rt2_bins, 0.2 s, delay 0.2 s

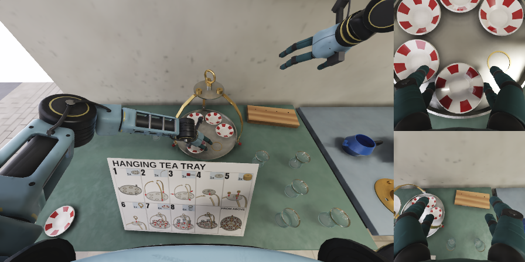R 580 -332 410, 65 0 -76, 0 -100 0, 108, tips 19 -62 131, 19 62 131, -19 58 131, -19 -58 131. L 529 -5 35, 38 -20 -90, -48 -88 -1, 108, tips 18 62 131, 19 -62 131, -19 -53 133, -19 53 133. Base. Head 0 52. Camera 129 -2 635, 61 0 -79, 0 -100 0

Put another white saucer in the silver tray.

0 128 128 128 128 128 128 8 128 128 128 128 128 128 128 128 128 128 128 128 128 127 126 128 128 128 9 128 128 128 128 128 128 128 128 128 128 128 128 128 128 128 128 128
